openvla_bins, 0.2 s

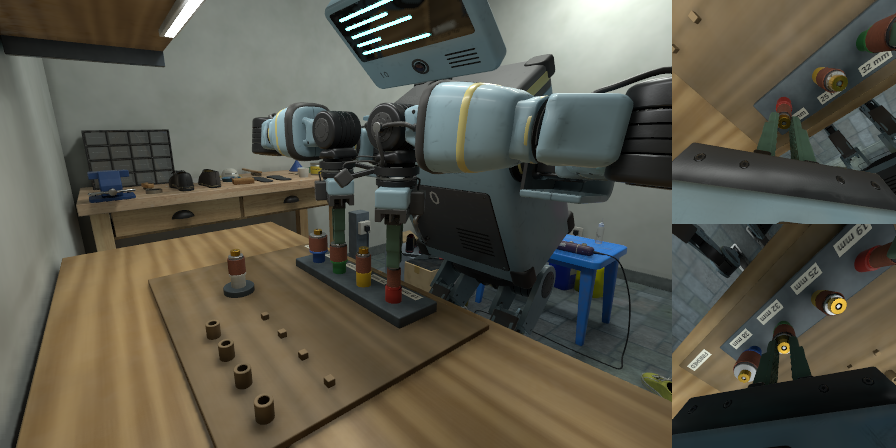R 6 24 695, 2 97 25, 12 24 -96, 16. L 97 56 568, 2 97 25, 30 -25 92, 17. Base. Camera 308, -3 -97 -25

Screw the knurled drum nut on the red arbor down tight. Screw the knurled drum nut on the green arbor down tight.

128 128 128 130 211 150 23 128 128 128 129 210 150 23 128 128 128
